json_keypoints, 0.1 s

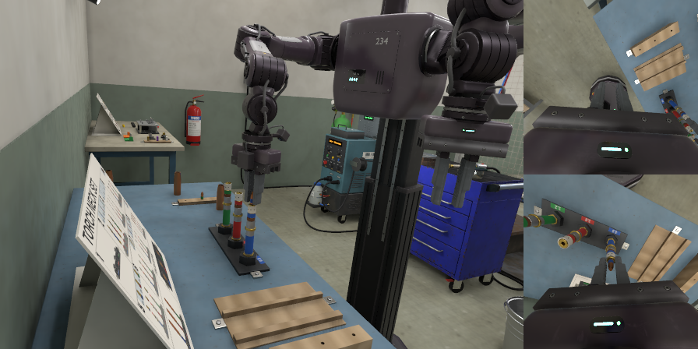R 519 7 174, 0 0 -100, -20 98 0, 16. L 449 400 286, 0 0 -100, 63 -78 0, 20. Base. Camera 1002 612 434, -62 -74 -25, -78 62 8
{"right": {"points": [519.6, 7.4, 294.0, 522.7, -10.5, 174.0, 515.6, 24.3, 173.9]}, "left": {"points": [448.9, 400.8, 406.0, 461.4, 384.9, 286.0, 436.6, 415.8, 285.9]}, "base": [0.0, 0.0, 0.000]}

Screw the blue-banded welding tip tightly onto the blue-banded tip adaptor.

{"right": {"points": [518.9, 7.6, 295.3, 530.3, -6.4, 175.3, 507.8, 21.1, 175.2]}, "left": {"points": [449.0, 400.8, 405.9, 461.3, 384.9, 286.0, 436.5, 415.8, 285.9]}}
